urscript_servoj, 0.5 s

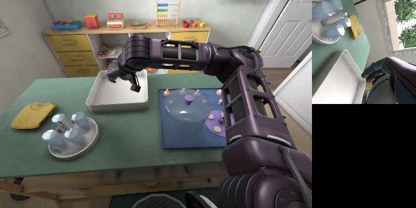R joints 97 43 -84 116 62 -67 9, 537 -74 253, 46 -26 -85, 52 85 2, 58, tips 13 4 105, 18 75 106, 3 75 106, -11 75 102, -23 73 92. Torso joints 588. Base. Head -24 47. Camera 124 -34 545, 62 -27 -73, -40 -92 0
servoj([1.7005, 0.7568, -1.4647, 2.0194, 1.0749, -1.1680, 0.1657])
rq_move(73)
set_thumb([0.013, 0.004, 0.105])
set_index([0.018, 0.075, 0.106])
set_middle([0.003, 0.075, 0.106])
set_ring([-0.011, 0.075, 0.102])
set_little([-0.023, 0.073, 0.092])
set_torso([0.588])
set_base([0.000, 0.000, 0.0000])
set_head([-0.4126, 0.8221])

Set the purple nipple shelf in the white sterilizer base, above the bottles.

servoj([1.6787, 1.0324, -1.4645, 2.0963, 1.0091, -1.2627, 0.2707])
set_thumb([0.013, 0.005, 0.105])
set_index([0.018, 0.074, 0.106])
set_little([-0.023, 0.075, 0.092])
set_base([0.000, 0.000, 0.0001])
